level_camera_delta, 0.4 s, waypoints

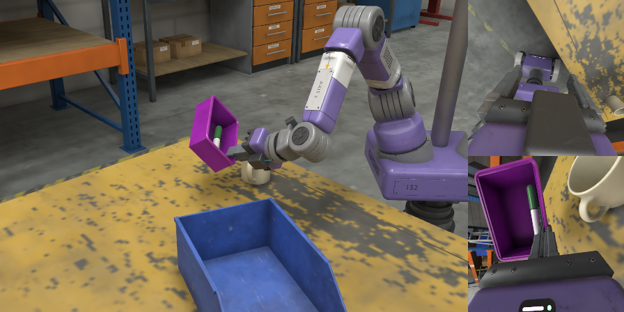R 1 526 1105, -72 39 57, 59 78 22, 2. L 551 407 933, 0 100 0, -100 0 4, 94. Camera 648, 0 43 90, 100 0 0

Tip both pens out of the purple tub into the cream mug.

R510516507506517515498
